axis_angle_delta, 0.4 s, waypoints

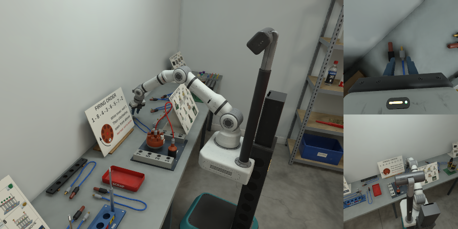R 804 -62 862, 32 -14 -94, -41 -91 0, 31. Base. Camera -206 1300 1716, 40 -79 -45, -87 -48 6

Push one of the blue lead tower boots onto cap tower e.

position: 1.4 -1.2 -4.7
